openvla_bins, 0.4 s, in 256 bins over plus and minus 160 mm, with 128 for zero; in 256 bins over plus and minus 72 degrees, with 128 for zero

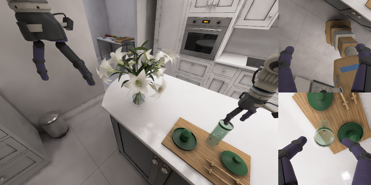R 432 127 465, 0 79 61, -97 14 -18, 74, tips 0 -46 146, 0 44 147. L -205 -40 290, 0 79 61, 98 11 -15, 126, tips 0 75 146, 0 -74 147. Base. Camera 624, 0 -79 -61

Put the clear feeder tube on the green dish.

131 129 130 128 128 128 150 128 128 128 128 128 128 128 128 128 128 128 128 255 128 128 128 128 128 128 128 128 128
